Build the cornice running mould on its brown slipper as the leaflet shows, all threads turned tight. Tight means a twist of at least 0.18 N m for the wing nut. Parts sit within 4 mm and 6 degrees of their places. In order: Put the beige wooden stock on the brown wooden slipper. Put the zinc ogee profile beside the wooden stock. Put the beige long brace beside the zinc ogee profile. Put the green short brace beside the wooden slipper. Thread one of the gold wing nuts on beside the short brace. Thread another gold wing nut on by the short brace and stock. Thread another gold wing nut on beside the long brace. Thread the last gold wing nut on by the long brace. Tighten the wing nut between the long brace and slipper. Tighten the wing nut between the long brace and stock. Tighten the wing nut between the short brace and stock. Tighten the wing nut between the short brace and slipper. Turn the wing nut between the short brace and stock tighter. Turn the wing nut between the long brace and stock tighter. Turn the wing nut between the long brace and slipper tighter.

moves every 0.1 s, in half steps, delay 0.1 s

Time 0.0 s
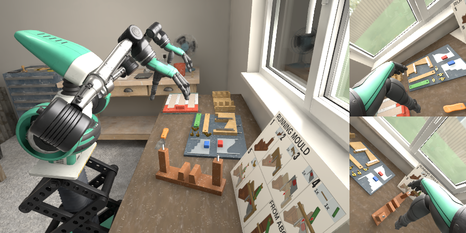C523 R494554432500600501600500503096t515488623i521606624m504606625r487607622l472604602e437545362 L504553528501600500400501497096t515512623i521394624m504394625r487393622l472396602e431553579

hold
B502503497
B509510488
L501500503 B518520477
B525528468
B530533462
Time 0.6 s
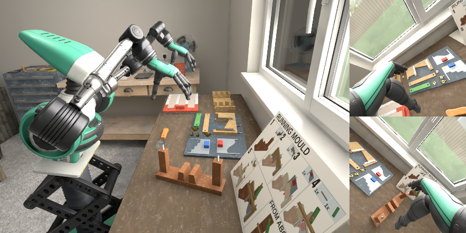C523 R498554432500600501600500497096t515488623i521606624m504606625r487607622l472604602e437545366 L513553527501600500400501503096t515512623i521394624m504394625r487393622l472396602e444553583

B534536458
B534536457
B530533461
B524527468
B517519478
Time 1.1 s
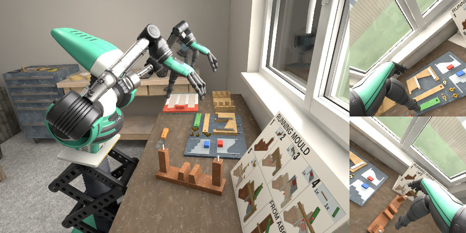C523 R508555433500600501599500484096t515488623i521606624m504606625r487607622l472604602e438545374 L536554525500600500401500516096t515512623i521394624m504394625r487393622l472396602e471553589

R493496497
hold
hold
R495498497
hold
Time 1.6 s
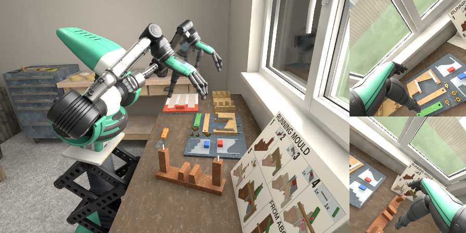C523 R509554432500600501598500481096t515488623i521606624m504606625r487607622l472604602e439545377 L539553523501600500402501519096t515512623i521394624m504394625r487393622l472396602e480553590

hold
hold
hold
L506516501t500498501i500502501m500502500r500502500l500501501
L522536506t500493501i500507501m500508500r500508500l500505503
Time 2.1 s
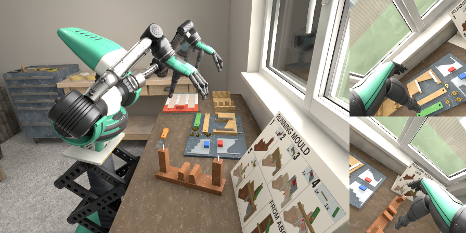C523 R509554432500600501598500481096t515488623i521606624m504606625r487607622l472604602e439545377 L540553524501600500402501519096t515512623i521394624m504394625r487393622l472396602e480553590

L536560508t500489501i500511501m500512500r500512500l500508504
L544572509t500488500i500513500m500512500r500512500l500508504
L547582509t500488500i500511500m500512500r500512500l501508504
L549584509t500498500i500501500m500501500r500506500l501506503
L549586509t500488500i500505500m500504500r500507500l501508502e500530509
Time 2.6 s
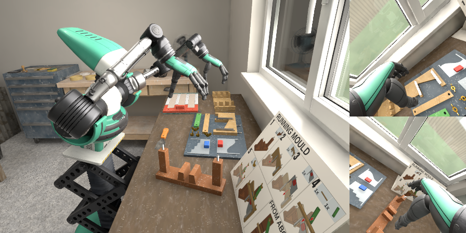C523 R509554432500600501598500481096t515488623i521606624m504606625r487607622l472604602e439545377 L552573526500600500402500519070t515496624i521411626m504410625r488411622l473408608e481561592

L549586509499500497500t500496500i500502500r500502500l500502501e498524508
L548584511t500495500i500504500m500505500r500503500l500503500
L548584511t500497500i500502500m500501500
L549586509t500484499i500508500m500504500l500502500
L549586509t500501500i500501500m500502500
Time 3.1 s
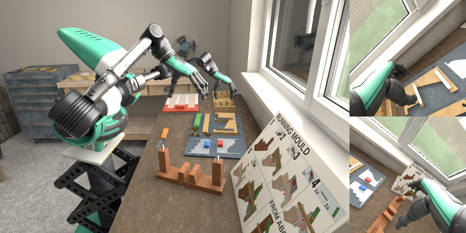C523 R509554432500600501598500481096t515488623i521606624m504606625r487607622l472604602e439545377 L565596529501600500402501519056t515486624i521416626m504413625r488415622l473413609e482569592

L546584510i500499500m500502500
L542578509i500498500
L532566506
L522548504t500501500e505510494
L512526503
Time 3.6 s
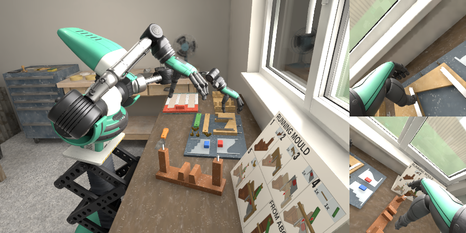C523 R510554432500600501598500481096t515488623i521606624m504606625r487607622l472604602e439545377 L574614531501600500402501519060t515491624i521416626m504415625r488415622l473413609e484574590

hold
hold
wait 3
L500498500
L500496500
hold
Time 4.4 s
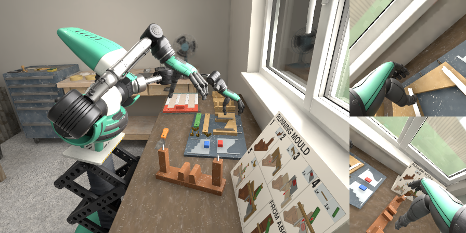C523 R509554432500600501598500481096t515488623i521606624m504606625r487607622l472604602e439545377 L575616531501600500402501519060t515491624i521416626m504415625r488415622l473413609e485575590

hold
hold
L501520498
L503540499
L502550501
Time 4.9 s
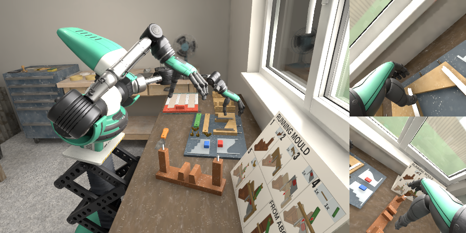C523 R509554432500600501598500481096t515488623i521606624m504606625r487607622l472604602e439545377 L576619530501600500402501519060t515491624i521416626m504415625r488415622l473413609e485575590

L500546500
L500544500
L500536500
L500522500
hold
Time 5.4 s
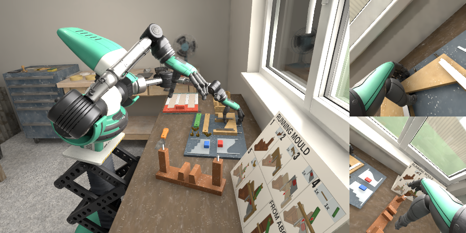C523 R509554432500600501598500481096t515488623i521606624m504606625r487607622l472604602e439545377 L576630530501600500402501519060t515491624i521416626m504415625r488415622l473413609e485579589

hold
Lt500497500i500502500m500503500r500503500l500503500
Lt500495500i500504500m500505500r500505500l500505500
Li500505500r500505500l500505500
Lt500495500i500505500m500505500r500505500l500505500
Lt500495500i500505500m500505500r500505500l500505500
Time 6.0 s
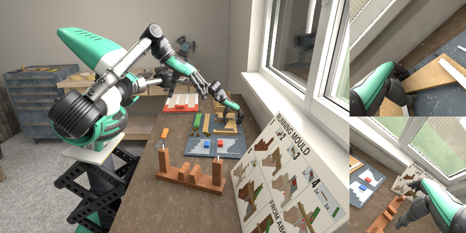C523 R509554432500600501598500481096t515488623i521606624m504606625r487607622l472604602e439545377 L576630530501600499402501519055t515489624i521419626m504419625r488419622l473418609e485579589

Lt500495500i500505500m500505500r500505500l500505500
Lt500495500i500505500m500505500r500505500l500505500
Lt500495500i500506500m500505500r500505500l500505500
Lt500495500i500506500m500505500r500505500l500505500
Lt500495500i500506500m500505500r500505500l500505500
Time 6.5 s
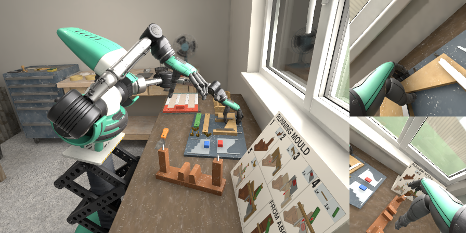C523 R509554432500600501598500481096t515488623i521606624m504606625r487607622l472604602e439545377 L576630530501600499402501519044t515485624i521426626m504427625r488427622l473426609e485579589

Lt500495500i500506500m500501500r500505500l500505500
Lt500498500i500502500r500501500l500505500
L497502501t501484498i500508498m500503499r500502499l500503500
Lt502471492i500514495m500508497r500504499
Lt504462487i499520493m500510496r500505499
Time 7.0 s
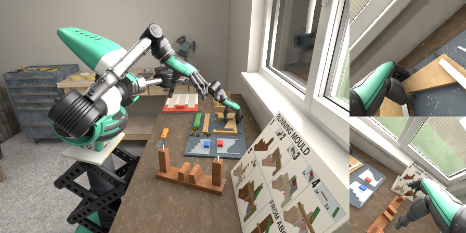C523 R509554432500600501598500481096t515488623i521606624m504606625r487607622l472604602e439545377 L576630530501600499402501519038t515483625i521430626m504429625r488430622l473433609e485579589

hold
Lt504463488i499521494m500511497r500505499l500502500
L500490500r501505499
L500476500i500522493
L503454499t502463488r501505499
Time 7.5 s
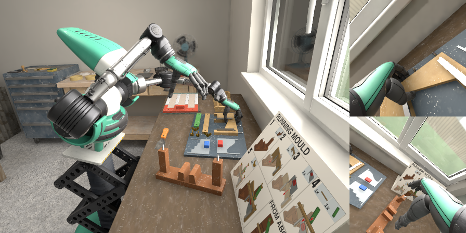C523 R509554432500600501598500481096t515488623i521606624m504606625r487607622l472604602e439545377 L576629531501600500402501519035t516480624i520430626m504431625r487432622l472435609e485579590

L500438500e500474500
L498432499
L498442499
L501464498t500463487r500505499
L500486500
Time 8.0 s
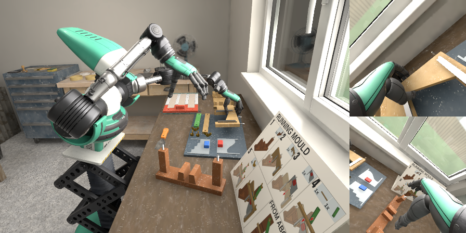C523 R509554432500600501598500481096t515488623i521606624m504606625r487607622l472604602e439545377 L576616530502600499402502519034t517480625i521430626m504431625r488432622l472435609e485575589

hold
hold
hold
Rr500499500
Ri501500500m501500500r500480501l501492504 Lt499463487
Ri502500500m502500500r501448487l503463506
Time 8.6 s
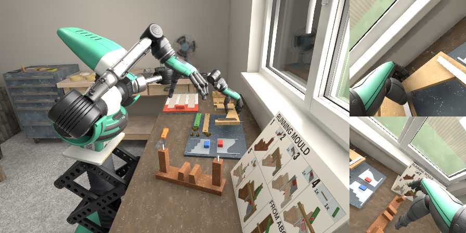C523 R510554432500600501598500481096t515488623i521606624m504606625r487602622l472603603e439545377 L576614530501600500402502519034t516480624i521431626m504431625r487432622l472435609e485574589

Ri502500500r502437457l507439486
Rr502458447l506447460
Rr502486461l505473456
Rr501499487l501496474
Rr500500498l500500491
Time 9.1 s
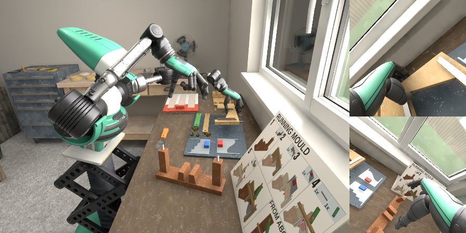C523 R510554432500600501598500481096t515488623i523606624m506606625r490540570l479538567e439545377 L576615531501600500402502519034t516480624i521431626m504431625r487432622l472435609e485574589

R500500500t500502501i501494501m500497500r500500497l500501494 L499496497
R507500503504500502500t500508501i501489501m500492500l500500496 L492486485498502495500
R516498508507502503500t500511501i500486501m500488500 L483474470496504485500
R525498512513504506500t500512501i500488500m500488500 L473462454495506478500
R533498515515504507500t500512500i500489500m500488500 L467454443495506473500
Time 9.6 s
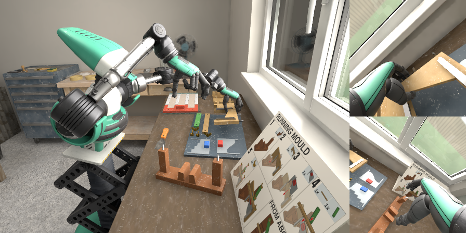C523 R512554433498600504598503480082t515497624i524592626m506596625r490540566l479539560e440545377 L574611526509600498403509521034t515480624i521431626m504431625r487432622l472435609e484574590

R537498515517504506500t500512500i500489500m500488500 L465448433495506469500
R539498516519506507500t500512500i500488500m501488500 L462448429494506466500
R539498516518506508500t500512500i500490500m501488500 L460448429494506466500e500494500
R541498517518506508500t500511500i500495500m500493500 L461448431494508466500t499463487r501506498e505494494
R541498517518504508500t500503500i500497500m500495500 L462448429495508467500e510494489
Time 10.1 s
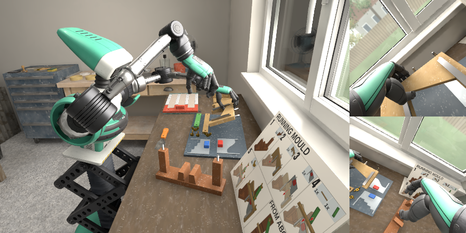C523 R523554438491597522596515477043t515517625i524575626m507577625r490540566l479539560e449545384 L564597506540591490413541525034t515480624i521431626m504431625r487432622l472435609e483573592

R540498519518504508500t500502500m500497500 L462448429495506467500
R538498518519506507500i500497500 L462448429495506467500
R539500516518506508500t500509499i499495499m500496499r500501498l500501498 L461452431495506467500
R541500517516506508500t500501500i500499500m500499500r500501500l500501500 L462450429495506467500
R540502519518504508500t500501500i500502500l500500501 L464450430498506466500e527496460
